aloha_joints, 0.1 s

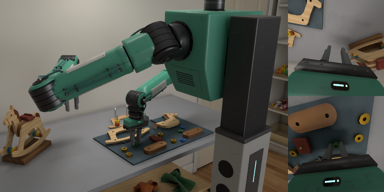R joints 60 -1 -107 96 -122 79 -75, 341 133 28, 0 0 -100, 0 100 0, 24. L joints 47 53 -53 103 67 -95 40, 561 334 176, 0 -1 -100, 1 100 -1, 34. Torso joints 720. Base. Camera -684 951 673, 73 -61 -31, -64 -77 2
[0.823, 0.923, -0.932, 1.791, 1.162, -1.657, 0.702, 0.31, 1.042, -0.019, -1.864, 1.669, -2.138, 1.377, -1.313, 0.21, 0.720, 0.000, 0.000, 0.000]

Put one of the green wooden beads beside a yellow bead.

[0.823, 0.923, -0.932, 1.790, 1.161, -1.657, 0.702, 0.31, 1.086, 0.000, -1.831, 1.697, -2.093, 1.402, -1.332, 0.13, 0.720, 0.000, 0.000, 0.000]
